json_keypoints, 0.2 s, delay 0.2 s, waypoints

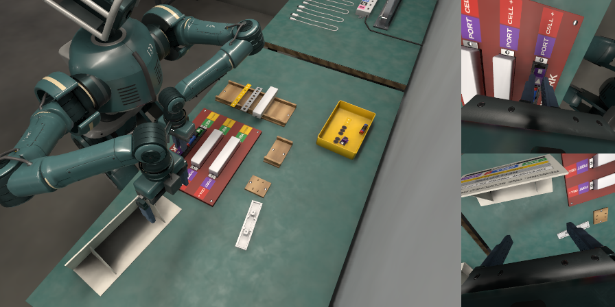R 460 -269 994, 0 0 -100, 0 100 0, 110. L 272 -29 816, 0 0 -100, -100 -8 0, 14. Base. Camera 810 -506 1682, -35 50 -79, 83 56 -1
{"right": {"points": [459.6, -268.6, 1114.5, 459.7, -333.6, 994.5, 459.6, -203.6, 994.5]}, "left": {"points": [272.3, -28.8, 936.0, 254.9, -30.3, 816.0, 288.8, -27.4, 815.9]}, "base": [0.0, 0.0, 0.000]}

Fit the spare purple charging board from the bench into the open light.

{"right": {"points": [459.1, -268.2, 1114.7, 459.1, -333.2, 994.7, 459.1, -203.2, 994.7]}, "left": {"points": [273.4, -30.5, 928.0, 258.5, -31.7, 808.0, 287.4, -29.3, 807.9]}, "base": [-0.1, -0.2, 0.000]}
